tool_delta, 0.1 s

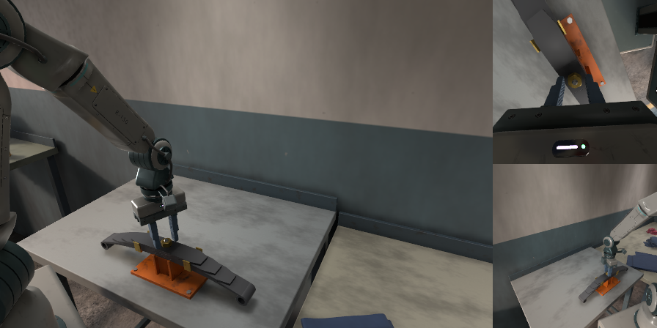R -209 468 618, 1 100 -1, -80 0 -60, 35. Base. Camera 575, -1 41 91, 100 3 0

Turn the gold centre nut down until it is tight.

R500500500500501443500 B500500500
